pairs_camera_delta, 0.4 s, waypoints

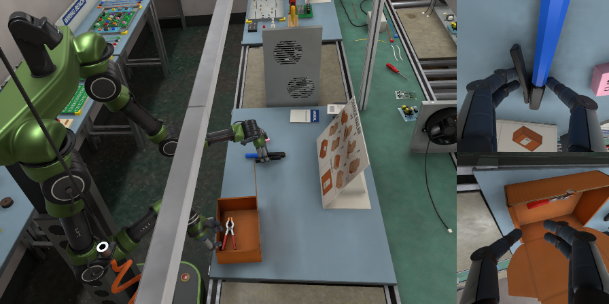R -38 306 1431, 56 41 72, -8 -84 54, 35, tips 0 -26 146, 12 25 147, -12 26 147. L 178 17 1875, 36 71 61, 8 -67 74, 42, tips 0 30 145, 12 -30 147, -12 -29 147. Base. Camera 1342, -11 -72 -69

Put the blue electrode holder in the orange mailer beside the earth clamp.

R: position x=-1 y=+0 z=+0 grip=+1 thumb thumb_x=+0 thumb_y=-1 thumb_z=+0 index index_x=+0 index_y=-1 index_z=+0 middle middle_x=+0 middle_y=+0 middle_z=+0 | L: position x=+0 y=+0 z=+0 grip=-19 thumb thumb_x=+0 thumb_y=-16 thumb_z=-4 index index_x=+0 index_y=+12 index_z=-3 middle middle_x=+0 middle_y=+14 middle_z=-3 | base forward=+0 left=+0 turn_left=+0.0
